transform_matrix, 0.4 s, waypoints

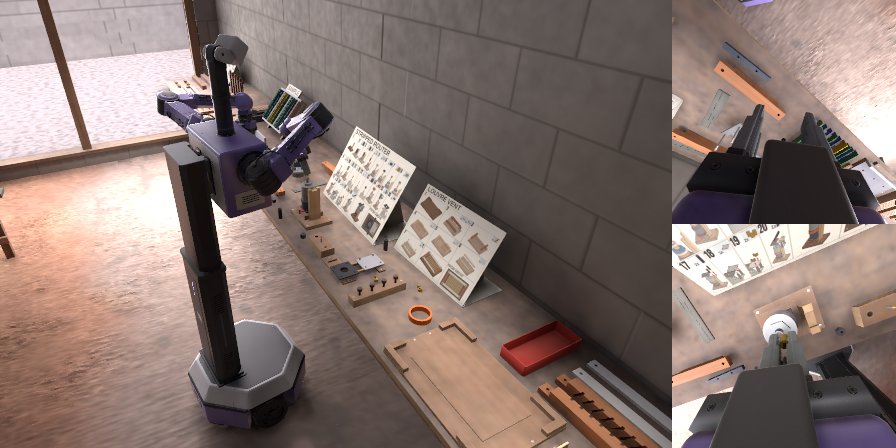R 428 109 238, 27 -9 -96, -32 -95 0, 12. L 330 501 252, 0 1 -100, -43 90 0, 52. Base. Camera -500 -1548 1131, 46 71 -52, 84 -55 -1
right matrix: 0.909 -0.319 0.269 0.428 -0.307 -0.948 -0.087 0.109 0.283 -0.003 -0.959 0.238; gripper: 0.012
left matrix: -0.903 -0.430 0.004 0.330 -0.430 0.903 0.005 0.501 -0.006 0.003 -1.000 0.252; gripper: 0.052
base: 0.000 0.000 0.000

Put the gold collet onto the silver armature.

right matrix: 0.918 -0.282 0.280 0.430 -0.268 -0.960 -0.087 0.119 0.294 0.005 -0.956 0.228; gripper: 0.000
left matrix: -0.903 -0.430 0.004 0.330 -0.430 0.903 0.005 0.500 -0.006 0.003 -1.000 0.252
